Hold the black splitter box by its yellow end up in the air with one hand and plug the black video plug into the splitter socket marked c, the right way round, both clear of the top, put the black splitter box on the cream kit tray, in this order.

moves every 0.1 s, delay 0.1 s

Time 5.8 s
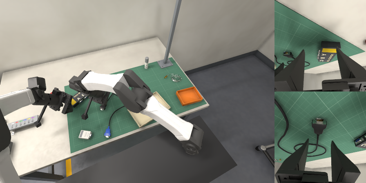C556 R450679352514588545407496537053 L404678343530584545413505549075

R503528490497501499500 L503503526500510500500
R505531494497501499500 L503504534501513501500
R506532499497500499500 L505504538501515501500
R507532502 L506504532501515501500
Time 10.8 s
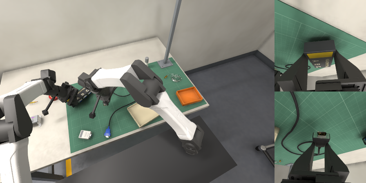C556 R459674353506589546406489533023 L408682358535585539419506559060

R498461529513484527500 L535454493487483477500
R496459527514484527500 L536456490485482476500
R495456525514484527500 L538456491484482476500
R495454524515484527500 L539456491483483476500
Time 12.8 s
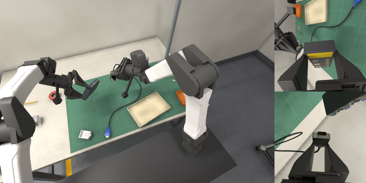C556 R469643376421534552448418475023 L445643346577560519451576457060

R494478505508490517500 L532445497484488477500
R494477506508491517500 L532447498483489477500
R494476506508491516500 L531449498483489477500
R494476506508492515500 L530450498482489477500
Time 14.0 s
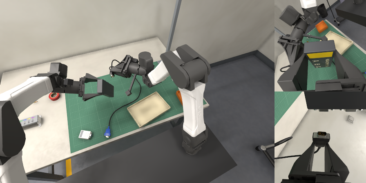C556 R468637375409507540476411461023 L467625341592534518503542409060

L505467499
R498474498507501506500
hold
hold
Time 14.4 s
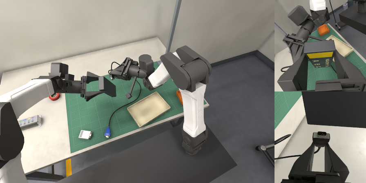C556 R468636371408506540477411460023 L469623343593530519508536407060

hold
hold
hold
hold
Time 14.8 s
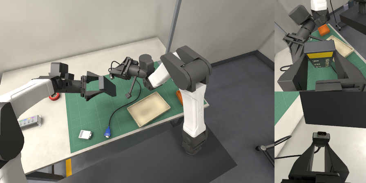C556 R468635372409505540477412459023 L469622343593530520508535407060

R499487498
R499496496503500503500
R499506494502500502500
R500510490503500503500
R500511488503500504500
R501511487503500504500
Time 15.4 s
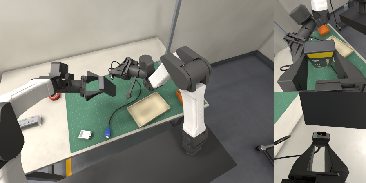C556 R468636371409503540478412458023 L469622343593530520508535407060

R501506489
R500499492
hold
hold
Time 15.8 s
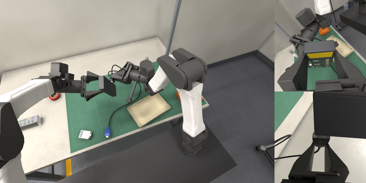C556 R469640367408502540479412457023 L469622343593530520508535407060

hold
hold
hold
hold
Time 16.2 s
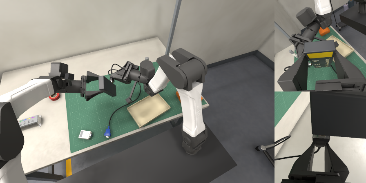C556 R469639367408500540480413456023 L469622343593530520508535407060

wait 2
R499500495500499502500 L503474493505503494500
R498500492500497502500
R498499491 L503473494504502494500
R498499491500496502500 L503472494503502494500
R498499490500496502500
R499500490500496502500
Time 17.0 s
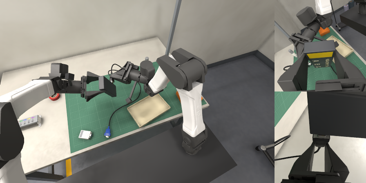C556 R469638367408500539481412456023 L469623343593530520510533406060

R499500490500496502500 L503472494
R499501490500496502500 L503473494507504495500
hold
R499501491499496501500
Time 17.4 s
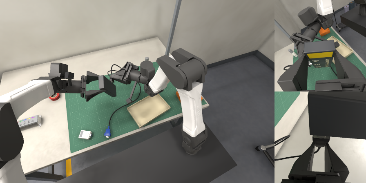C556 R469638366407499538483412455023 L469622343593529520510532406060

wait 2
R497510481496492499500 L500467498515503496500
R496518470493487497500 L496462504522502498500
R495523458490482496500 L493456509529500499500
R495528447487478495500 L490451514536499501500
R495531437484473494500 L488448520542498504500
R494533426482468493500 L485444527547496506500
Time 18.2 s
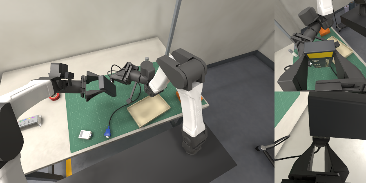C556 R468638365407499537483412456023 L468622344593529521511532406060

R494535415480463493500 L481440533553493508500
R495537403478458492500 L478436540559491511500
R496539392476453491500 L474431546565489513500
R497540381474448491500 L470427551570487515500
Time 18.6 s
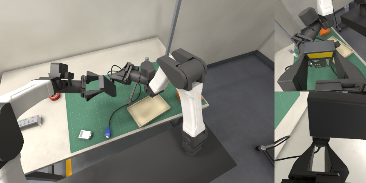C556 R468639364407499536484411457023 L468622344593529522511534407060

R499541370472443490500 L466420557575484517500
R502542359470438490500 L461414563580482519500
R504541348467432489500 L457407568586480521500
R507541340465428489500 L453402572590477523500
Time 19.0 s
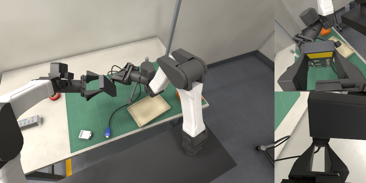C556 R468639363406500535485410459023 L467622345593530523511536408060

R508541340466428488500 L452401572589477523500
R509541340 L453401571589477523500
R509540341
R509539343469429489500 L454403569587478522500
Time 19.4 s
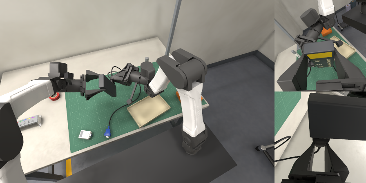C556 R468640362406501534486409462023 L467622345592529524512539409061

R506538353472434490500 L458408564582480521500
R500500500500500500500 L500500500500500500500
hold
hold
L498500502
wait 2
R495498490501495502500 L498492500504500500500
R494496490505494502500 L501481495505502498500
R495492494507496503500 L504478490503503496500
R496487500509498504500 L506480487499504496500
R498483507510501505500 L507483484495505495500
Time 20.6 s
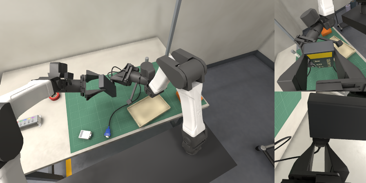C556 R469640364407502537483409461023 L468622344593529522511535407061

R499478513511504506500 L507487482491505494500
R499477515511505507500 L507488482490505494500
R499477516
R497479510509503506500 L506486486494504495500
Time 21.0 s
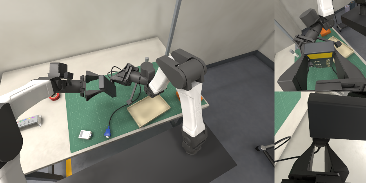C556 R469640365407501537483410459023 L468622343594529521510533406060

R495484503507500505500 L504483490498503495500
R494488497506498504500 L502480493503503496500
R493494491504495503500 L501476496507502497500
R493496490503494502500 L500475497509502497500
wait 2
R494496491503495502533 L501475497
hold
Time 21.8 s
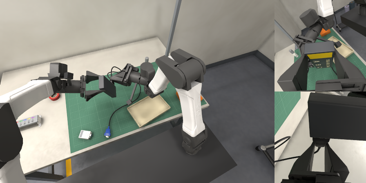C556 R468640364407500536484410459025 L468622343593529521510533406060

hold
hold
hold
hold
R499498498
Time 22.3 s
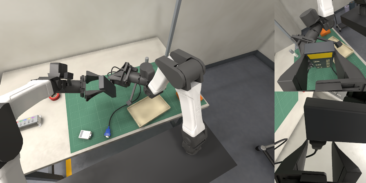C556 R468639362406499533486411457056 L468622343593529521510533406060

R503493499502499501500
R510490498503500501500
R519490495504500500500
R526491492505499498500 L501477498508502498500
R524493497507499494500 L500484501507501502500
R516495503508497489503 L498492503506501507500
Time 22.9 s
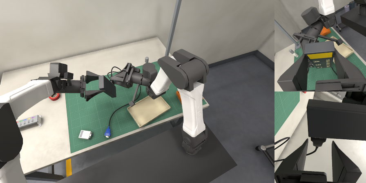C556 R472639361406500534485411457056 L468622343593529521510533406060

R505501508508497483500 L497501504505500515500
R499508511507496478503 L495507505505501521500
R495512515507497475500 L494516503504501526500
R496516516507497473500 L492523500502502529500
